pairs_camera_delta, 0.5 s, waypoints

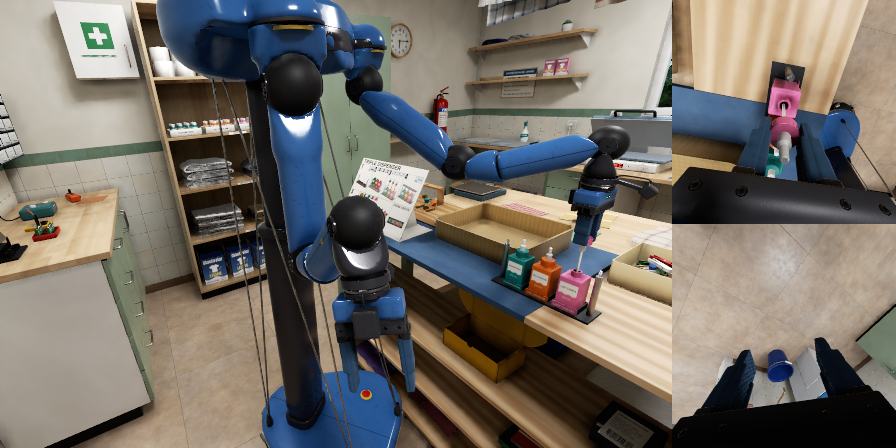R 64 218 462, 16 98 6, 95 -14 -27, 69. L 603 33 794, 6 93 36, -85 23 -47, 31. Base. Camera 555, -5 -93 -36

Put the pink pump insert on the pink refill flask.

R: position x=+0 y=+0 z=+0 | L: position x=+3 y=+52 z=+19 rotation rx=-0.2 ry=+0.1 rz=-0.2 grip=-31 | base forward=+0 left=+0 turn_left=+0.0
